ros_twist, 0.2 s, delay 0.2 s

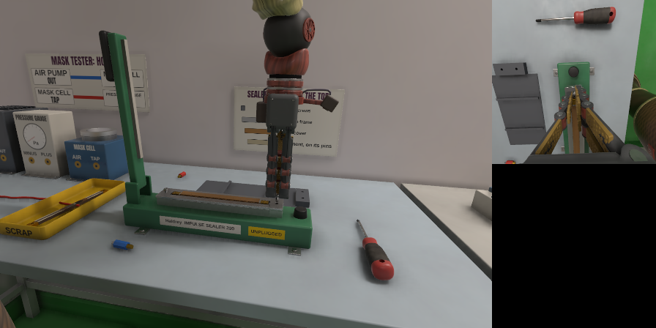R 451 -399 105, 1 0 -100, -98 22 -1, 6. Base. Camera -34 -313 296, 96 -4 -29, -4 -100 3

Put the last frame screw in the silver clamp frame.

twist: {linear: {x: -0.003, y: 0.002, z: -0.013}, angular: {x: 0.00, y: 0.00, z: 0.00}}
gripper: {position: 0.000}
cmd_vel: {linear: {x: 0.000, y: 0.000}, angular: {z: 0.00}}
